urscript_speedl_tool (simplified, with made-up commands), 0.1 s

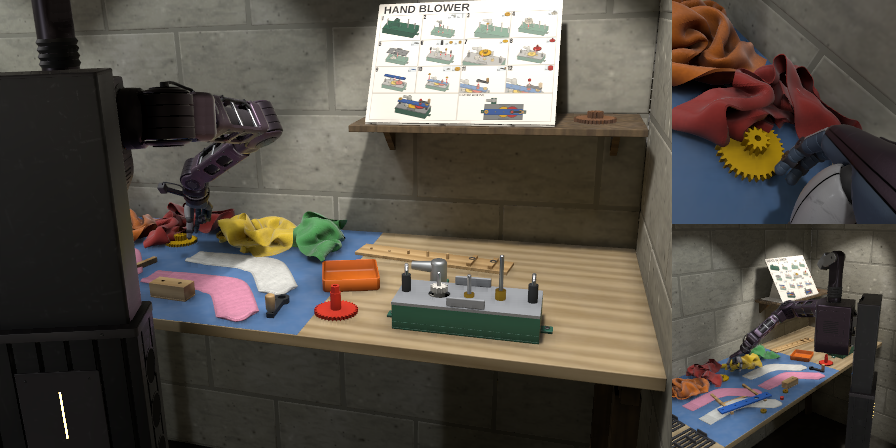R -396 530 1709, -17 99 -2, -3 2 100, 46, tips 13 10 104, 20 68 105, 5 69 105, -8 34 56, -18 33 50. Base. Camera 579, -1 29 96, 100 4 0

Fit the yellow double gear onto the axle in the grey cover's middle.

speedl(in_tool([0.038, 0.038, 0.023, 0.01, 0.04, -0.03]), a=5)
rq_move(110)
set_thumb([0.000, 0.000, 0.000])
set_index([0.000, 0.000, 0.000])
set_middle([0.000, 0.000, 0.000])
set_ring([0.000, 0.000, 0.000])
set_little([0.000, 0.000, 0.000])
set_base([0.000, 0.000, 0.00])
